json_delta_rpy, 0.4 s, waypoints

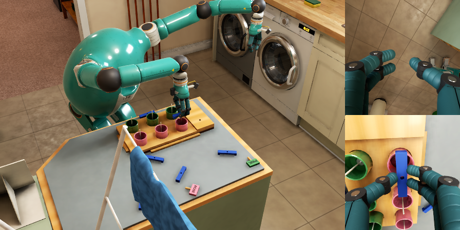R 508 -115 123, 5 -5 -100, 87 -49 7, 11, tips 0 -15 145, 12 14 146, -12 13 146. L 566 527 155, 1 -1 -100, -8 -100 1, 21, tips 0 19 145, 12 -19 147, -12 -18 146. Base. Camera 1183 -1200 1120, -43 65 -62, 84 54 -2

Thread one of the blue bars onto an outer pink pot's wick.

{"right": {"position": {"x": 0.3, "y": 0.1, "z": -17.9}, "rotation": {"roll": 0.0, "pitch": 0.1, "yaw": 0.0}, "grip": 0.00, "thumb": {"thumb_x": 0.0, "thumb_y": 10.0, "thumb_z": -4.1}, "index": {"index_x": 0.0, "index_y": -6.2, "index_z": -2.4}, "middle": {"middle_x": 0.0, "middle_y": -7.7, "middle_z": -2.8}}, "left": {"position": {"x": -0.1, "y": -0.1, "z": 0.2}, "thumb": {"thumb_x": 0.0, "thumb_y": 0.1, "thumb_z": 0.0}, "index": {"index_x": 0.0, "index_y": -0.1, "index_z": 0.0}, "middle": {"middle_x": 0.0, "middle_y": -0.1, "middle_z": -0.1}}, "base": {"forward": 0.0, "left": -0.2, "turn_left": 0.0}}
